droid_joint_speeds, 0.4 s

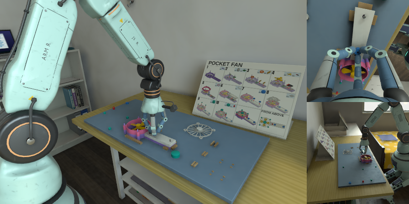R joints 6 10 123 2 36 -167, 364 -41 57, 0 0 -100, -93 36 0, 14, tips 0 -15 147, 12 7 147, -14 8 146. Torso joints 147. Base. Camera -111 -498 441, 67 64 -37, 67 -74 -6

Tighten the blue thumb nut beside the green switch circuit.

[0.00, 0.00, 0.00, 0.01, 0.00, 0.54, 1.00, 0.000, -0.003, 0.001, 0.002, 0.001, 0.003, -0.003, 0.003, 0.005, 0.000, 0.000, 0.000, 0.000]
